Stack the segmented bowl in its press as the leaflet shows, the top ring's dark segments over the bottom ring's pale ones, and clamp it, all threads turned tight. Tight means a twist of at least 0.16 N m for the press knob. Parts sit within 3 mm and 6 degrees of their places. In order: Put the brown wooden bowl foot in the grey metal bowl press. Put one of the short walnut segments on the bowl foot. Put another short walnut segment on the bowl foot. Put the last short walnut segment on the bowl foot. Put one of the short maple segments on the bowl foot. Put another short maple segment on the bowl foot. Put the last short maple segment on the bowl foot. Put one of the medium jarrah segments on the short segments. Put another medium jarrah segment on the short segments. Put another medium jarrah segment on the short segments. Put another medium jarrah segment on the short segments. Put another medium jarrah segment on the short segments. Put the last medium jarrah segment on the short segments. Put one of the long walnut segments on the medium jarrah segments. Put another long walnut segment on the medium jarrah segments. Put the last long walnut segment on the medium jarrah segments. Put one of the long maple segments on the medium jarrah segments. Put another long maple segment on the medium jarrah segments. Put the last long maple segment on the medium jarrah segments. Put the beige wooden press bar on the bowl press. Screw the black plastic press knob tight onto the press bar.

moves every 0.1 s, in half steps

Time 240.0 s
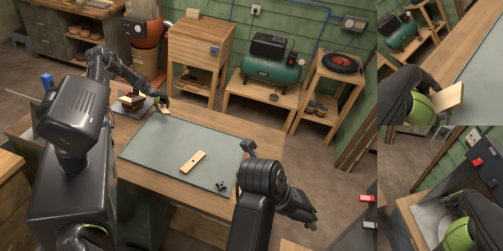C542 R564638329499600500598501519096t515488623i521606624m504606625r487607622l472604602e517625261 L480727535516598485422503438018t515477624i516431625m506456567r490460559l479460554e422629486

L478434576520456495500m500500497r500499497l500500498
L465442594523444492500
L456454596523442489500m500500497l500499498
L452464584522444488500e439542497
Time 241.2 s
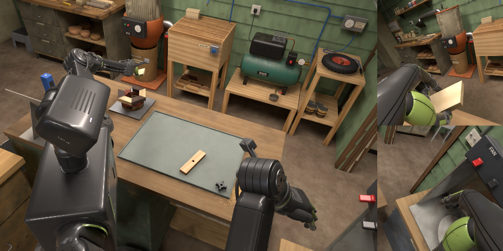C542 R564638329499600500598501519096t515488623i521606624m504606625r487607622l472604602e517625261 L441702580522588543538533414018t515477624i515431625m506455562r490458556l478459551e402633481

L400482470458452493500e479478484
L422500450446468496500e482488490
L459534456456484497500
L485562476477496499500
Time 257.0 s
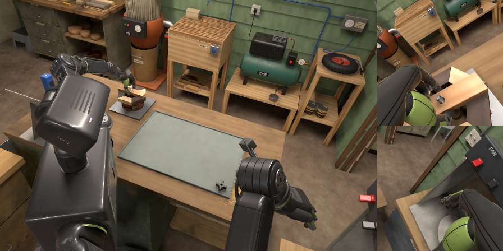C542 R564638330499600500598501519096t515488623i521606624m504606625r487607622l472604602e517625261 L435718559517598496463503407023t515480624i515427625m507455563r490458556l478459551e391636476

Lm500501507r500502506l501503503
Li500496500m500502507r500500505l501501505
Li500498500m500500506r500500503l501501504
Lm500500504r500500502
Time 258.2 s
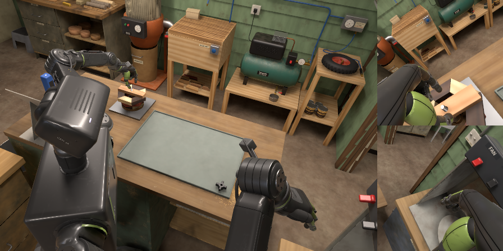C542 R564638329499600500598501519096t515488623i521606624m504606625r487607622l472604602e517625261 L440704554515599495452503412025t515481624i515426625m507457574r490460566l478461559e388630472

L587484409503558503500t500499500e489498491
L589490402501562501500t500493499i501507499m500500499r500500499l501499499
L586494396503564503500t500499500i500502500m500500501r500499500l501500500
L584496393503564503500t500492499i501508499m500500499r500500499l500500499
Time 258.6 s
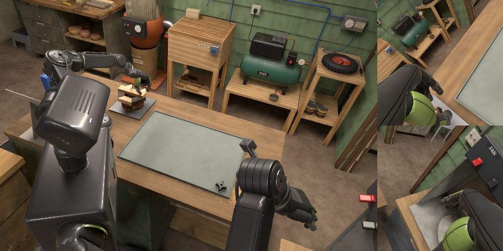C542 R564638329499600500598501519096t515488623i521606624m504606625r487607622l472604602e517625261 L459702534509599491419503442017t515477624i515431625m507457573r490460566l479461559e386631471

L581498391503564503500t500502501i500497501m499500501r500500501l500500501
L577502389503564503500
L577504383503566500500
L573504385503564500500
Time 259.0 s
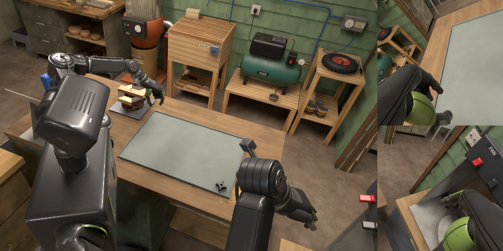C542 R564638329499600500598501519096t515488623i521606624m504606625r487607622l472604602e517625261 L475702510503600491401502487020t515478625i516429626m506457574r490460566l479461560e389635474

L573504385503564500500
L571508383503564500500
L570508385504562499500
L571510386504562499500
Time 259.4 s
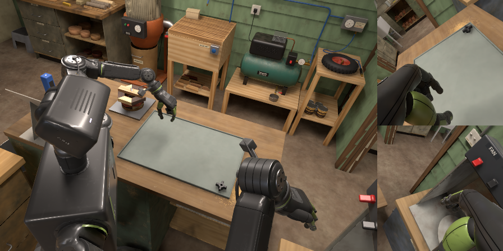C542 R564638329499600500598501519096t515488623i521606624m504606625r487607622l472604602e517625261 L491704485499600494406501534020t515478625i516428626m506457574r490460567l479461560e399640481

L574512386504560499500
L575516390503556497500
L578518393503552497500
L581520396501546499500
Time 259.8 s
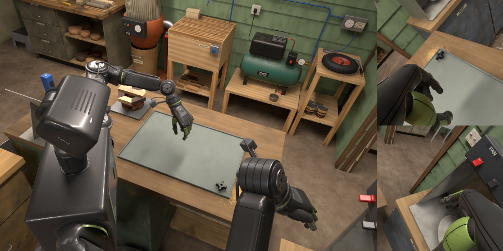C542 R564638329499600500598501519096t515488623i521606624m504606625r487607622l472604602e517625261 L508708462498600498429501570020t515478625i516428626m506457574r490460567l479461560e419649489

L586520399501542499500
L588522406503536497500
L592526408502530496500
L593530412500524497500e627542468
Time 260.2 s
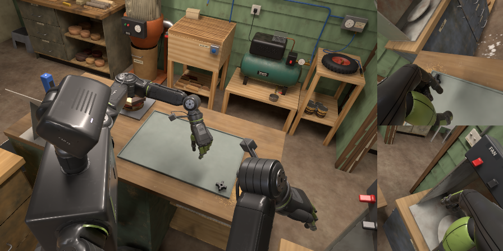C542 R564638329499600500598501519096t515488623i521606624m504606625r487607622l472604602e517625261 L525713444499600499449500586020t515478625i516428626m506457574r490460567l479461560e447662488

L594534416501518499500e624536457
L590536426503512497500e608532451
L578540437500508497500
L561540454500504497500
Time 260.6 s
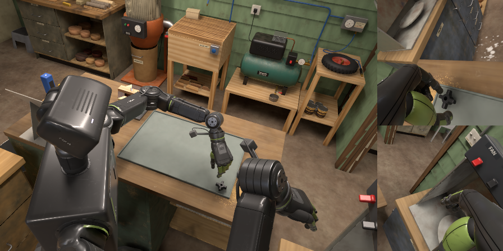C542 R564638329499600500598501519096t515488623i521606624m504606625r487607622l472604602e517625261 L545721427499600500461500592020t515478625i516428626m506457574r490460567l479461560e471669478

L540542470
L522534485
L506516495
L500502500
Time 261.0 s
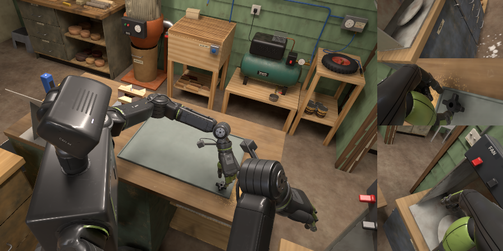C542 R564638329499600500598501519096t515488623i521606624m504606625r487607622l472604602e517625261 L554729421500600500462500592020t515478625i516428626m506457574r490460567l479461560e478673472

hold
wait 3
L497498500
hold
hold
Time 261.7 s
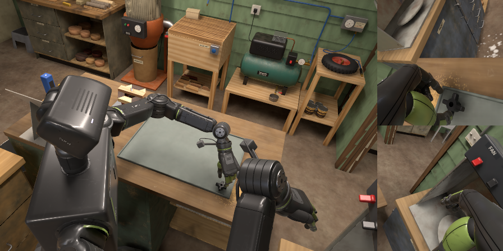C542 R564638329499600500598501519096t515488623i521606624m504606625r487607622l472604602e517625261 L554729421500600500462500592020t515478625i516428626m506457574r490460567l479461560e478673473

L497516500500502500500
L497534500500504500500
L496538498500504500500
L497534500t500494500i500506500
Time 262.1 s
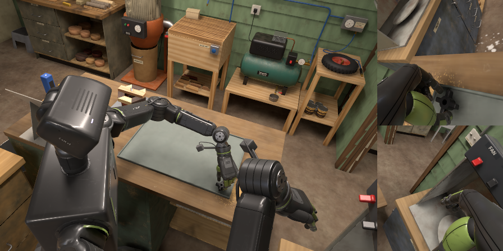C542 R564638329499600500598501519096t515488623i521606624m504606625r487607622l472604602e517625261 L553736421500600500464500593020t515478625i516428626m506457574r490460567l479461560e478676471

L497518500
L497506500t500494500i500506500
Lt500496499i500505499r500500499
Lt501491498i501510497m500500498r500500497l500500498
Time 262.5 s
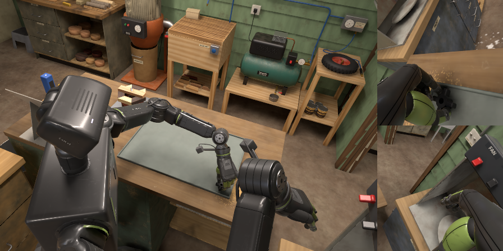C542 R564638329499600500598501519096t515488623i521606624m504606625r487607622l472604602e517625261 L553738421500600500464500593011t515472625i516434626m506457574r490460566l479461560e478677471

Lt500500499i500503500m500499500r500500499l501500500
Lt500494498i500507498m500500499l500500499
Lt501487497i502513496m500500497r500499498l500499498
Lt501482495i502517494r500500497l501500497
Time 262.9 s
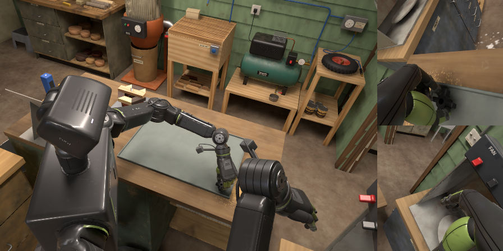C542 R564638329499600500598501519096t515488623i521606624m504606625r487607622l472604602e517625261 L553738421500600500464500593009t515471624i516437625m506457572r490459565l478461558e478677471

Lm500500497r500500497l501499497
Lm500500497r500500497
Lm500500497r500500497l500500498
Lm500500497l500500498
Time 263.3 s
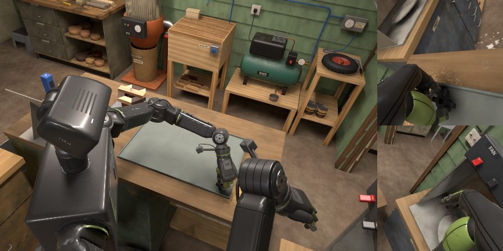C542 R564638329499600500598501519096t515488623i521606624m504606625r487607622l472604602e517625261 L553738421500600500464500593008t515470624i515437625m506456568r490460560l479460554e478677471

Lm500500497r500499497l500500498
L497494500
L497480500m500500497r500499498l500499498
L499460501
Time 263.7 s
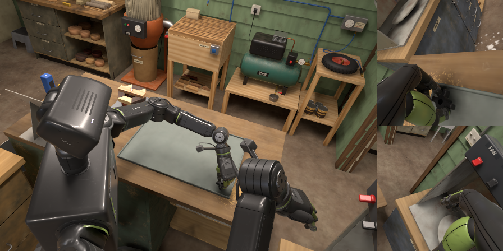C542 R564638329499600500598501519096t515488623i521606624m504606625r487607622l472604602e517625261 L553737421500600500464500593008t515470624i515437625m506456565r490459558l479459552e478676471

L497442506500494500500m500499498r500499498e501468513
L494428517500484500500
L489426546500462500500
L482432577499442501500
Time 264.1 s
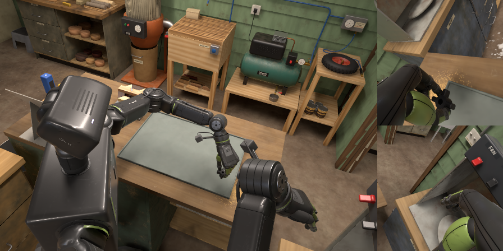C542 R564638329499600500598501519096t515488623i521606624m504606625r487607622l472604602e517625261 L552721428500600500446500584009t515470624i515437625m506455563r490458556l478459551e473669477

L475444601499430501500
L469452612500426500500
L464460616500426500500
L460468615500428500500
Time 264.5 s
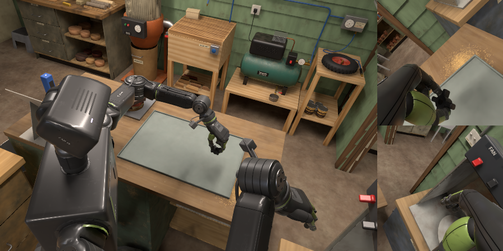C542 R564638329499600500598501519096t515488623i521606624m504606625r487607622l472604602e517625261 L546712450500600500413500549009t515470624i515437625m506455563r490458556l478459551e454661486

L456472613500432500500
L450474613500434500500
L443478612500436500500
L439480610501438501500
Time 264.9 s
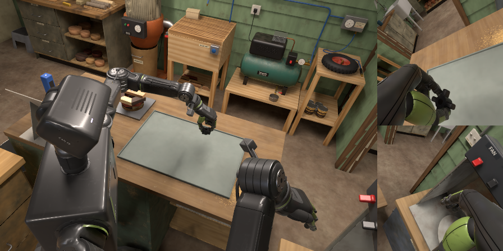C542 R564638329499600500598501519096t515488623i521606624m504606625r487607622l472604602e517625261 L536707475501600500400501501009t515470624i515437625m506455563r490458556l478459551e436655490

L433480607500440503500
L431482604500440500500
L426484603500442500500
L421484600501444501500
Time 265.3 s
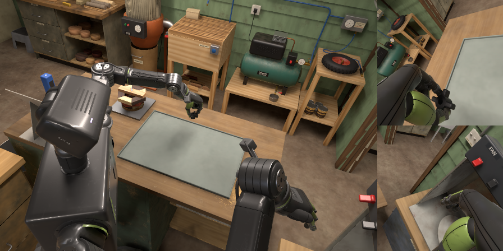C542 R564638329499600500598501519096t515488623i521606624m504606625r487607622l472604602e517625261 L519704501500600499412500453009t515470624i515437625m506455563r490458556l478459551e422650489

L417484595501444501500
L414486592500444500500e451486489
L408486589500444500500e454492489
L404488585501444501500
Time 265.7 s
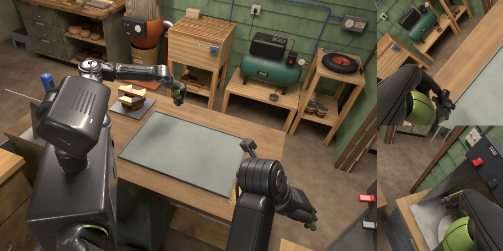C542 R564638329499600500598501519096t515488623i521606624m504606625r487607622l472604602e517625261 L500701522500600499439500421009t515470624i515437625m506455563r490458556l478459551e410647486

L401488582501444501500
L399492576501446501500
L398490572500446500500
L393490571500444500500
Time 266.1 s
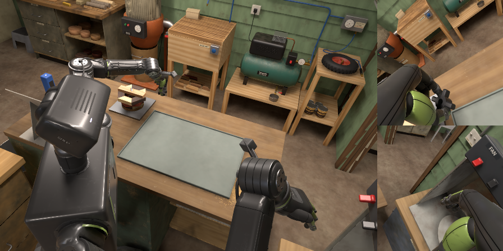C542 R564638329499600500598501519096t515488623i521606624m504606625r487607622l472604602e517625261 L481700537500600499471499404009t515470624i515437625m506455563r490458556l478459551e402643483

L389492566501444501500
L387496560501444501500
L388498553501444501500
L391500548501444501500e489500494
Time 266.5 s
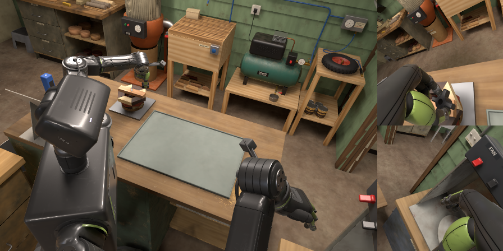C542 R564638329499600500598501519096t515488623i521606624m504606625r487607622l472604602e517625261 L454700552500600500519500402009t515470624i515437625m506455563r490458556l478459551e398641481

L397502540501448501500e490506495
L413508530500456500500e496504498
L439514519500468500500
L460520510501480501500
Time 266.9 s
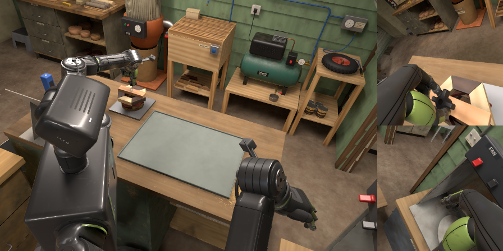C542 R564638329499600500598501519096t515488623i521606624m504606625r487607622l472604602e517625261 L437703559500600500547500412009t515470624i515437625m506455563r490458556l478459551e396642480

L479514504501490501500
hold
hold
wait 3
L499496496
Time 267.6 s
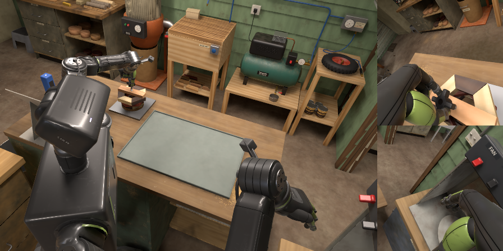C542 R564638329499600500598501519096t515488623i521606624m504606625r487607622l472604602e517625261 L436704559500600500549500413009t515470624i515437625m506455563r490458556l478459551e397642480

hold
L499496496
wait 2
L499498499
L499502499500496500500
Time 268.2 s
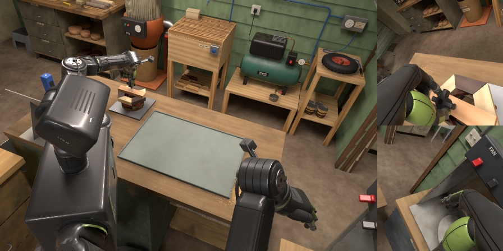C542 R564638329499600500598501519096t515488623i521606624m504606625r487607622l472604602e517625261 L436704559500600500549500413009t515470624i515437625m506455563r490458556l478459551e396642480

L500506497500490500500
L500508497501490501500
L499506499501494501500
L499504499
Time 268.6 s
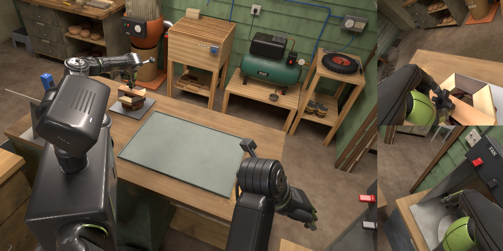C542 R564638329499600500598501519096t515488623i521606624m504606625r487607622l472604602e517625261 L436706559499600501554501416009t515470624i515437625m506455563r490458556l478459551e398642481

L500504497
L500504497
L500504497
L497504497
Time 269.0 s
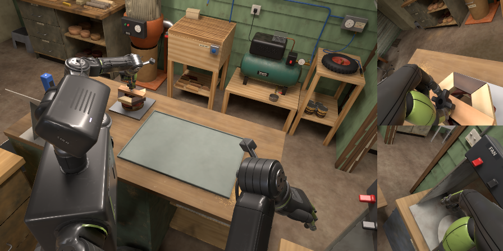C542 R564638329499600500598501519096t515488623i521606624m504606625r487607622l472604602e517625261 L436708559499600501554501416009t515470624i515437625m506455563r490458556l478459551e399642481

L497504497
L499504499
L499506499
L499506499
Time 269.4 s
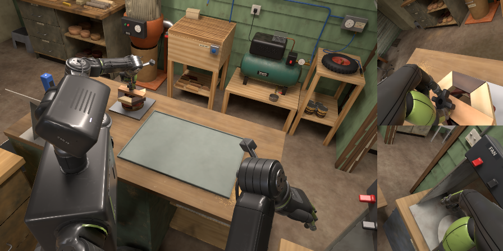C542 R564638329499600500598501519096t515488623i521606624m504606625r487607622l472604602e517625261 L436710559499600500554501416009t515470624i515438625m506455563r490458556l478459551e399643482

hold
hold
hold
L500500497499528499500
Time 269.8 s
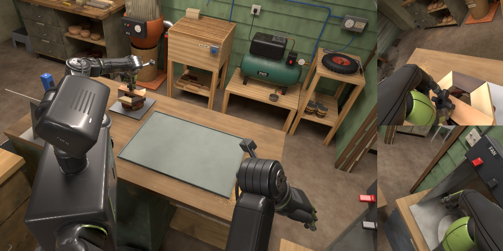C542 R564638329499600500598501519096t515488623i521606624m504606625r487607622l472604602e517625261 L436710559499600501554501416009t515470624i515437625m506455563r490458556l478459551e399643482

L499498496499556499500
L499498496500566500500
L499498496500562500500t500488497i502512497
L499498496501538499500t500496499i501504499
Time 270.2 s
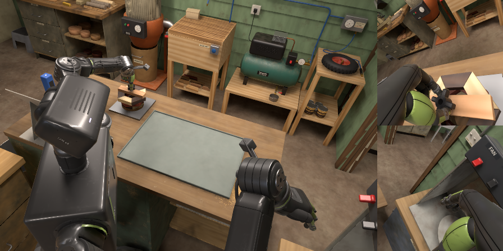C542 R564638329499600500598501519096t515488623i521606624m504606625r487607622l472604602e517625261 L436710559500600500510500401009t515471624i515437625m506455563r490458556l478459551e392640477

L499498496499514499500t500501500i500499500
Lt500503500i500497500
L500498494500500500500t499505500i500496500
L499498490t499515500i500485500m500499503r500500503l500501502
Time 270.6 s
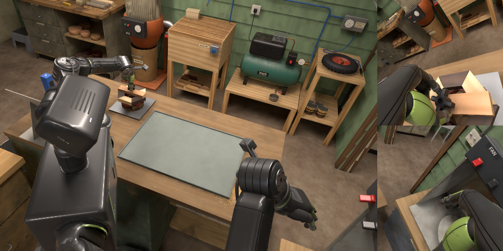C542 R564638329499600500598501519096t515488623i521606624m504606625r487607622l472604602e517625261 L436710558500600499508500400014t515473624i515433625m506455563r490458556l478459551e390640476

L497496489t500512500i500484499m500500506r500501504l500502505
L496496487i500489499m500500506r500502507l500501504
L499496487i500498500m500500506
L516496488500496500500i500502501m500501505r500501504l501500502
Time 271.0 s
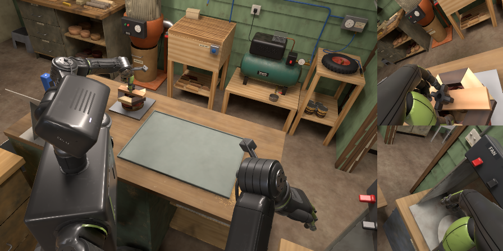C542 R564638329499600500598501519096t515488623i521606624m504606625r487607622l472604602e517625261 L436710556500600500508500400033t515485624i515419625m506455570r490460563l478460556e389639475

L533496485500492500500m500501504
L536498474500492500500r500500502l500500502
L529498461500492500500m500500501l500500502
L510498455500490500500i501503500
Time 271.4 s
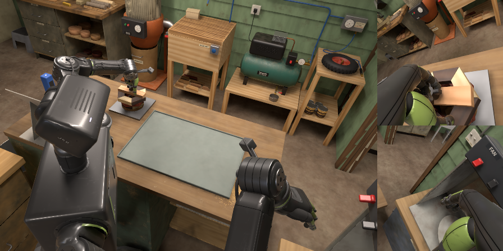C542 R564638330499600500598501519096t515488623i521606624m504606625r487607622l472604602e517625261 L442710550500600500515500401033t515486624i515418626m506456574r490460566l479460559e390639476

L491498456500490500500e478500485
L473498465500492500500i501505499e475498482
L462498478499492499500i500505499
L458498496499490499500i499504499
